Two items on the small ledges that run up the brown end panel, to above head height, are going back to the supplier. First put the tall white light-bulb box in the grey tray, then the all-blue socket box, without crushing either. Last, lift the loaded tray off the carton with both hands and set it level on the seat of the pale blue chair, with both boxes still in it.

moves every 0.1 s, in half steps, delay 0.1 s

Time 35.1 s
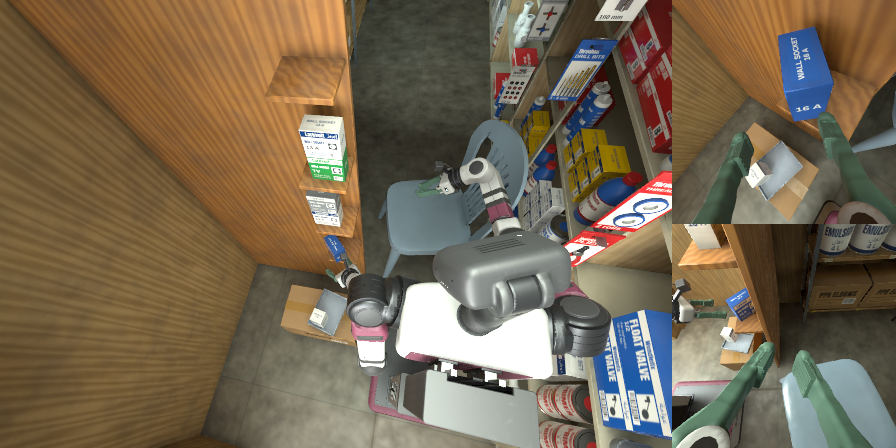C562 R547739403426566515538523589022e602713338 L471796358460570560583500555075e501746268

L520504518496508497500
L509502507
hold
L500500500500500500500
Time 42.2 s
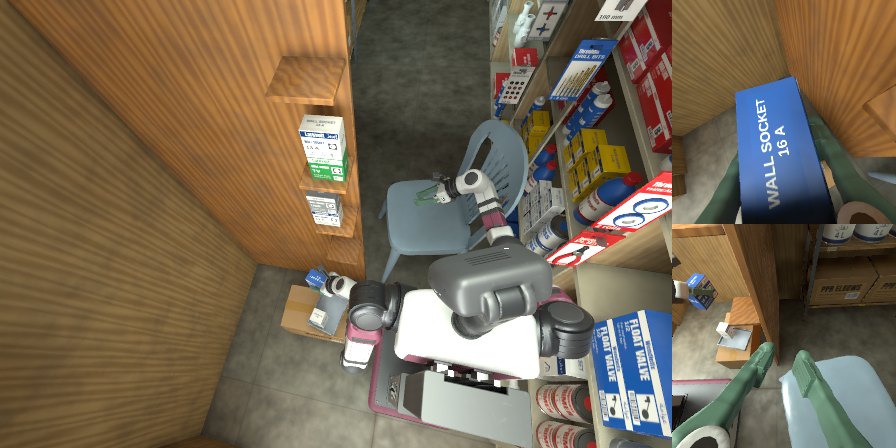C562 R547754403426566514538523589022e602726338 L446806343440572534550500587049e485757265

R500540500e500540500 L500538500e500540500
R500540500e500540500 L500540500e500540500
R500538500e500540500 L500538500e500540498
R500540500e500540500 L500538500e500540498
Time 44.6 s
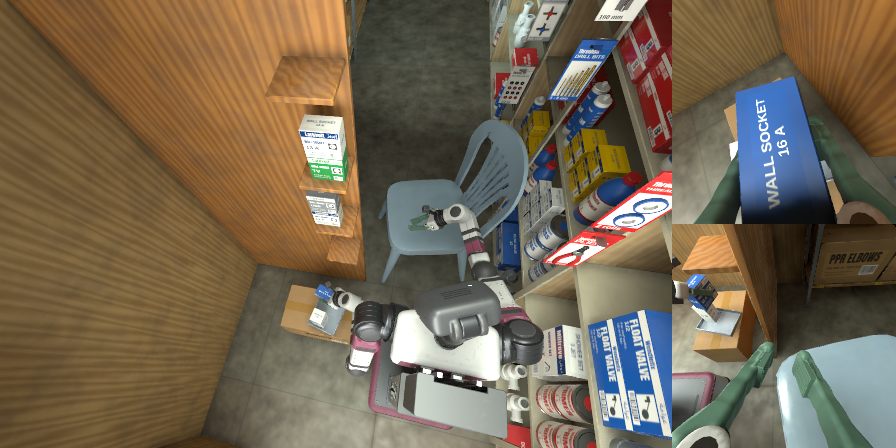C562 R547809403426566514538523589022e602782338 L446861343440572534550500587049e485813265

R500538500e500540500 L500536500e500540498
R500532500e500540500 L500530500e500540498
R500524500e500534502 L500524498e500534496
R500516500e500522502 L500516498e500522498
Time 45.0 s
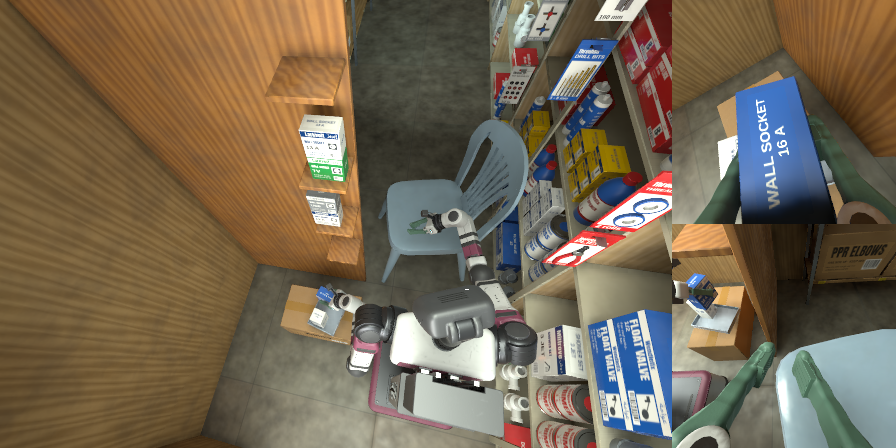C562 R547817403426566514538524589022e602791338 L446869343440572534550500587049e485821265

L500506500
hold
hold
hold
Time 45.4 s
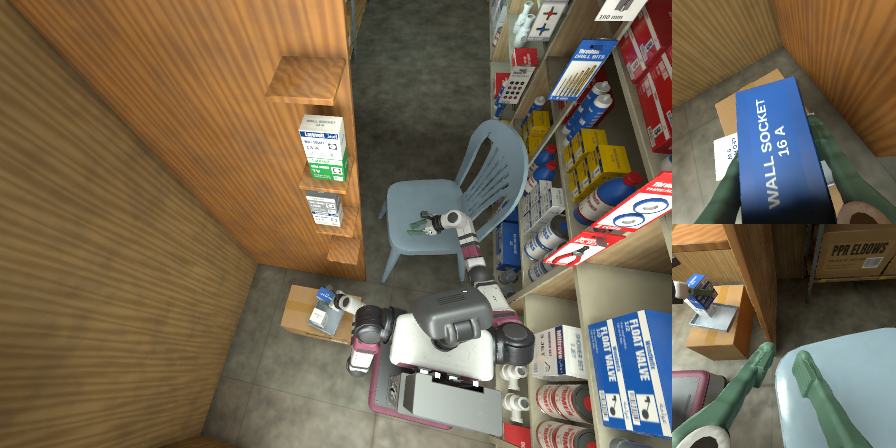C562 R547818403426566515538523589022e602791338 L446870343440572534550500587049e485822265

L502512500
L502528500
L502548502
L502564500
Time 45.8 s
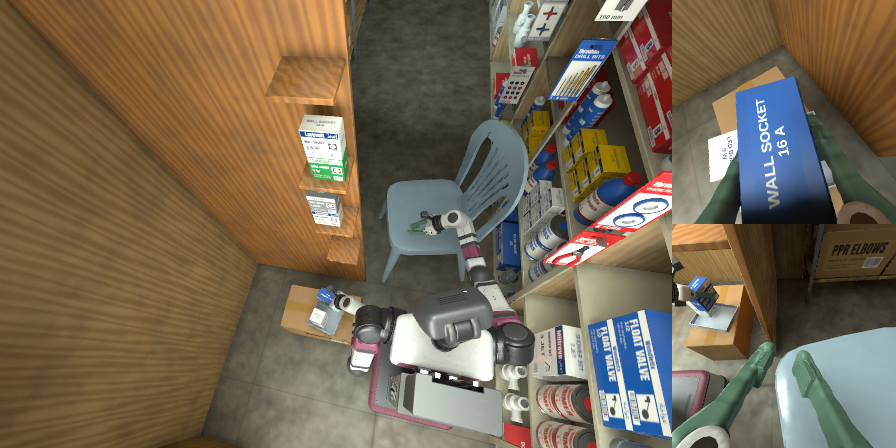C562 R547818403426566514538523589022e602791338 L446876343440572534550500587049e486823266

L502574500
L502578500
L502574498
L502564498
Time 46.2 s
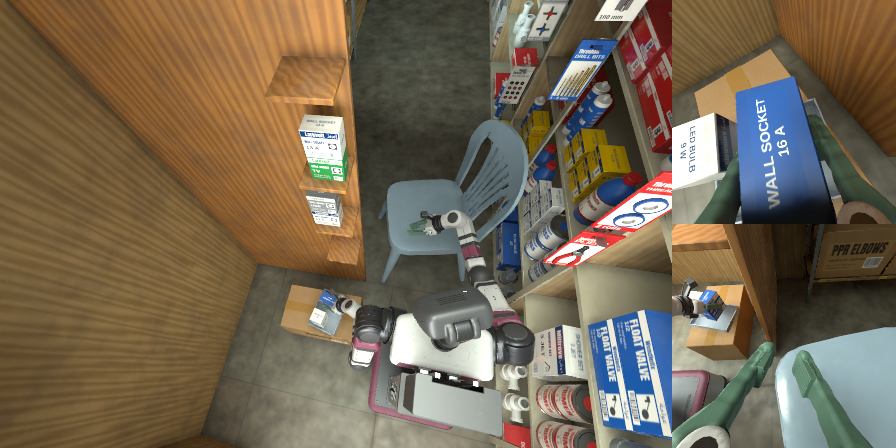C562 R547818403426566515538523589022e602791338 L446891343439572534550501587049e486824270

L500550500
L500536500
L502522498
L502514500500500498525
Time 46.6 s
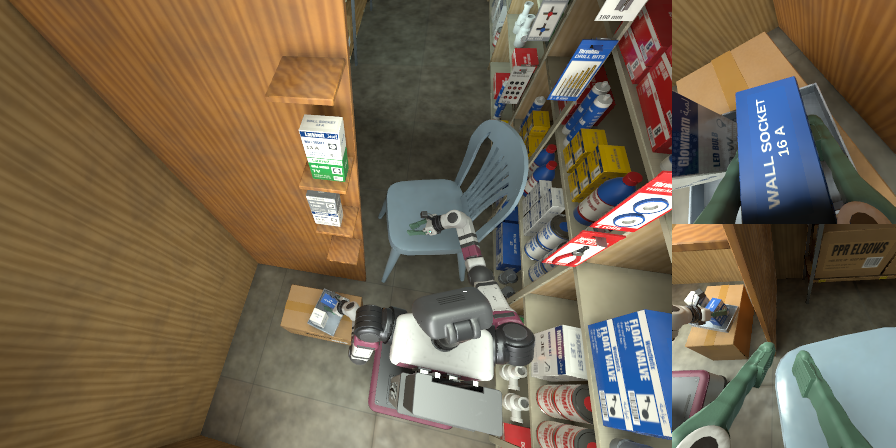C562 R547818403426566514538523589022e602791338 L446901343439572534550500587049e487826277

hold
hold
L500502498500500500500
hold
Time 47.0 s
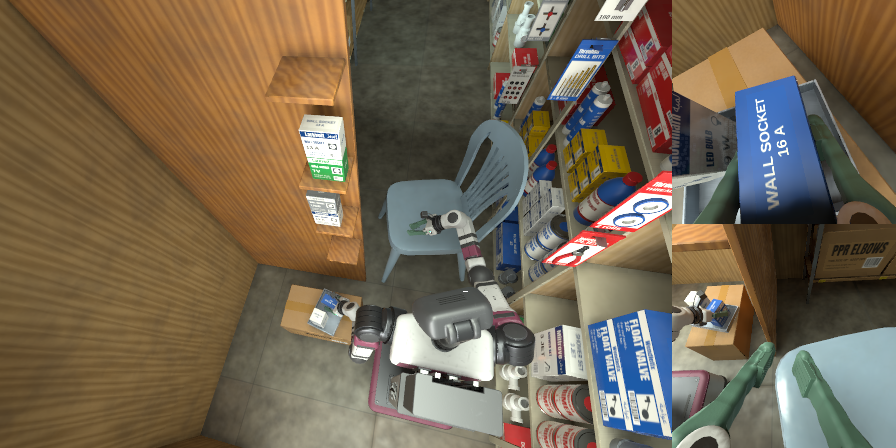C562 R547818403426566514538523589022e602791338 L446902343440572534550500587054e487826277

hold
hold
hold
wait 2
L509494495
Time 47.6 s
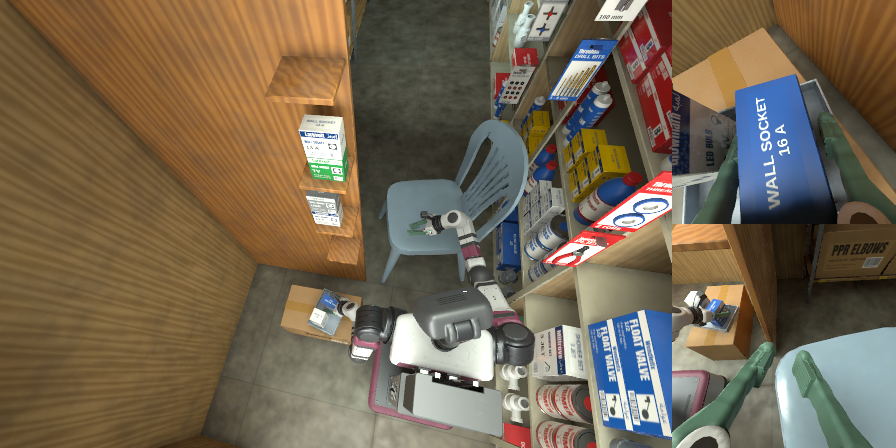C562 R547818403426566514538523589022e602791338 L446902343440572534550500587075e487826277

L523490487
L539484477
L553476469
L554470465504496500500
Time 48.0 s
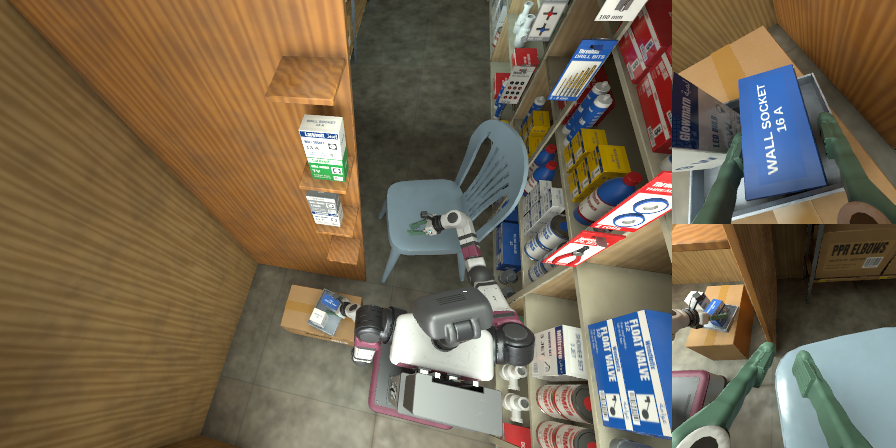C562 R547818403426566514538523589022e602791338 L451900340440572534550500587075e490826273

L544466468510490499460
L521458477520482498460
L496448486530472496460
L482446488535464492500
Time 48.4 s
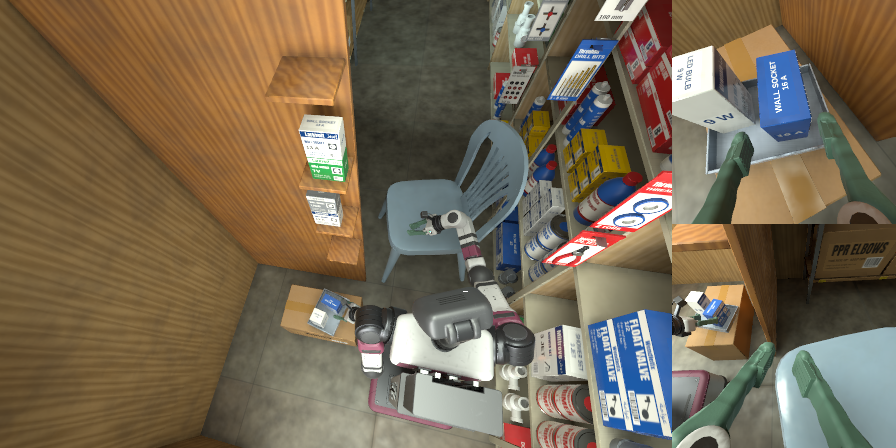C562 R547818403426565514538523589022e602791338 L460891333438570536540490591075e500822261

L476450487539462489500
L478462485540460485460
L482472482538460481460
L485480480535462477500
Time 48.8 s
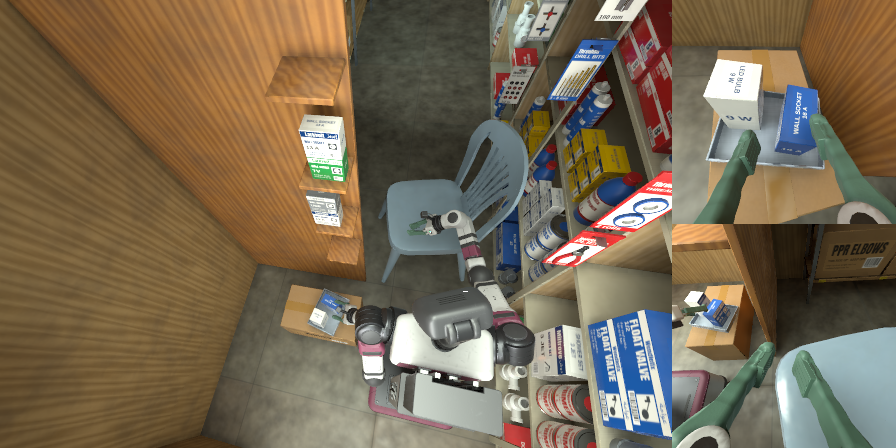C562 R547818403426565514538523589022e602791338 L456882331434566536514464592054e499820257

L489484475535462475500
L491480477537462475500
L489476479537462477500
L486470486538462483500
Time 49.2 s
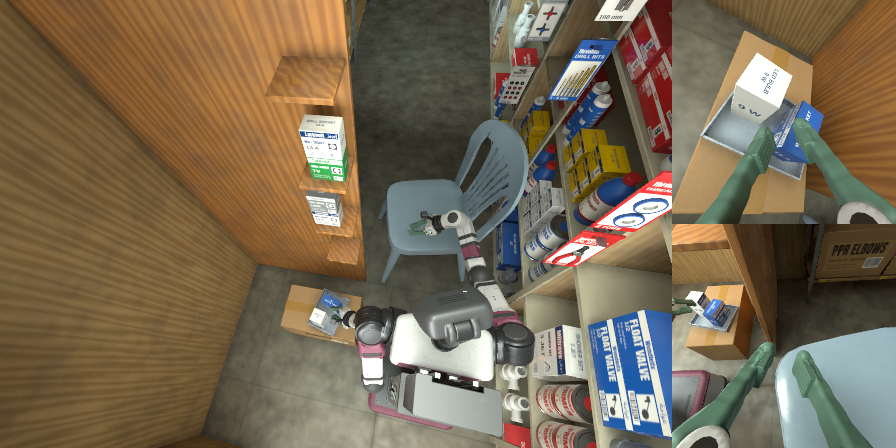C562 R547818403426566514538523589022e602791338 L453877326436568536480440578023e499817252

L483464490539460487500
L481464492539460489500
L481468492539458491500
L483474490539460489500
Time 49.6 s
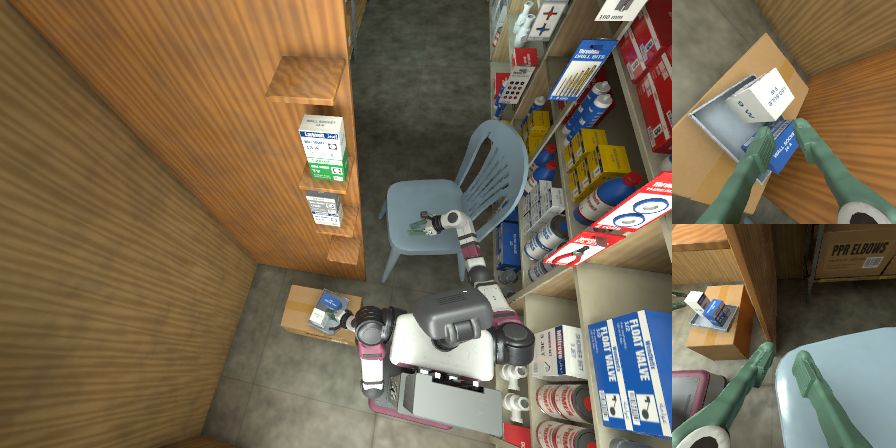C562 R547818403426566514538523589022e602791338 L450870323433565536453425547023e498814248

L484480486539462487500
L486486484540462483500
R500502498 L488488481540464481500
R501508492500498500500 L489490479540466479500
